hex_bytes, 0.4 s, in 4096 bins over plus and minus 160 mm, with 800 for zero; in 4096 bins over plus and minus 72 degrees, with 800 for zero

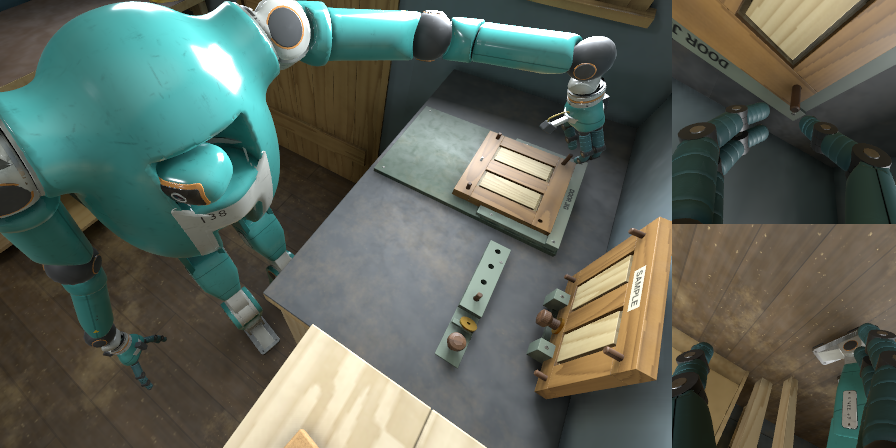R -607 1104 200, 20 97 -13, -13 16 98, 126, tips 0 -75 146, 12 74 147, -12 74 147. L 562 526 555, 44 89 -5, -10 11 99, 27, tips 0 23 146, 12 -21 147, -12 -22 147. Base. Camera 1461, -1 83 55, 100 1 0

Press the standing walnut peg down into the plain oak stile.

80080080080080080000080080080080080080080080080082676581679280687ECAF8007F3801800800800800800800800800800
